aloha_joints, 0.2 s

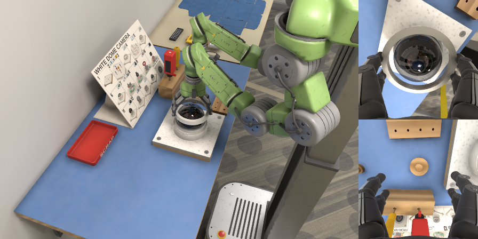R joints 0 -22 49 88 115 154 26, 418 -197 130, 0 0 -100, 2 100 0, 122, tips 18 -69 147, 18 69 147, -18 69 147, -18 -69 147. L joints -31 -37 80 63 50 -135 104, 376 21 141, 0 0 -100, -92 -39 0, 126, tips 19 74 146, 18 -69 148, -18 -69 147, -18 73 146. Torso joints 839. Base. Camera 143 904 1042, 21 -66 -72, -95 -32 2
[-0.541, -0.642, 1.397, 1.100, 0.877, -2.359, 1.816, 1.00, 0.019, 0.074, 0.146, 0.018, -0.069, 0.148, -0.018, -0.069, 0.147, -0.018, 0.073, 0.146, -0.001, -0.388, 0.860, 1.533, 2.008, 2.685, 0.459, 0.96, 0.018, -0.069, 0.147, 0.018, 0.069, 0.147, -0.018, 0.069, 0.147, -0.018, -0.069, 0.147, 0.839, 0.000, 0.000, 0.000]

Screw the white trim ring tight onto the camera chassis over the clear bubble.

[-0.534, -0.641, 1.377, 1.109, 0.868, -2.335, 1.795, 0.89, 0.017, 0.049, 0.151, 0.019, -0.030, 0.152, -0.017, -0.025, 0.150, -0.017, 0.032, 0.151, -0.001, -0.388, 0.860, 1.533, 2.008, 2.685, 0.459, 0.96, 0.018, -0.069, 0.147, 0.018, 0.069, 0.147, -0.018, 0.069, 0.147, -0.018, -0.069, 0.147, 0.839, 0.000, 0.000, 0.000]
